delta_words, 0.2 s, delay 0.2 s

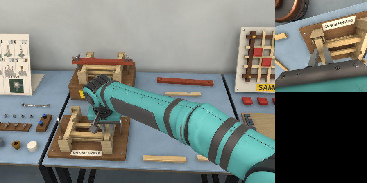R -128 708 653, 0 99 17, -100 -1 6, 19. Camera 802, -1 63 78, 100 2 0

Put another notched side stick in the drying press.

R down 23 near 1 tipaway 0 close 8
